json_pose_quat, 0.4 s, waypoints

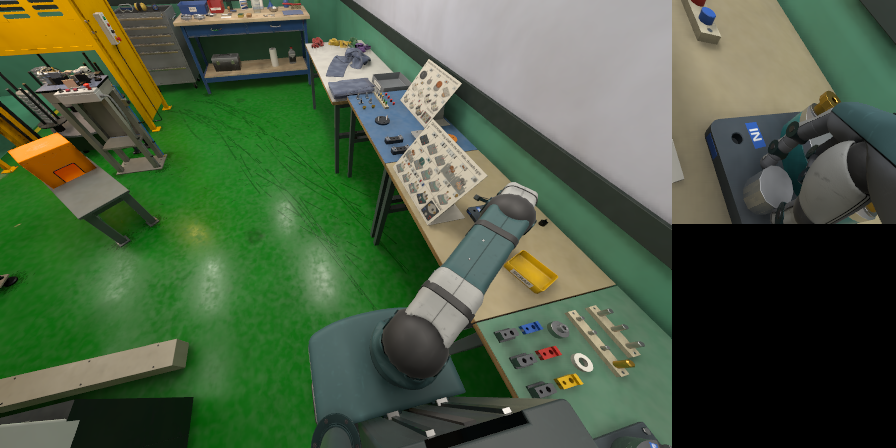R 492 -619 48, 0 1 -100, 55 -84 -1, 9, tips 0 30 124, 31 63 125, 6 44 73. Base. Camera 13 158 818, 59 -12 -80, -20 -98 0
{"arm": {"position": [0.492, -0.619, 0.048], "rotation": [0.005, -0.958, -0.287, -0.001], "gripper": 0.009, "thumb": [0.000, 0.030, 0.124], "index": [0.031, 0.063, 0.125], "middle": [0.006, 0.044, 0.073]}, "base": [0.000, 0.000, 0.000]}

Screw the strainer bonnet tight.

{"arm": {"gripper": 0.000, "thumb": [0.014, 0.035, 0.122], "index": [0.021, 0.057, 0.122]}}
